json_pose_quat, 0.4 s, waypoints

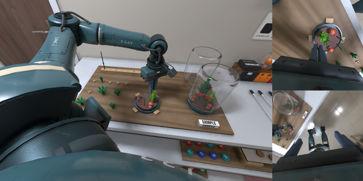R 408 -85 1274, 0 0 -100, 0 -100 0, 110. L 426 308 912, 0 0 -100, -96 27 0, 6. Base. Head 47 44. Camera 85 60 1296, 49 52 -70, 73 -69 0
{"right": {"position": [0.408, -0.085, 1.274], "rotation": [0.000, -1.000, 0.000, 0.000], "gripper": 0.110}, "left": {"position": [0.426, 0.308, 0.912], "rotation": [0.001, 0.604, -0.797, 0.002], "gripper": 0.006}, "base": [0.000, 0.000, 0.000], "head": [0.816, 0.770]}

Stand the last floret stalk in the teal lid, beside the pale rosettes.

{"left": {"gripper": 0.017}}
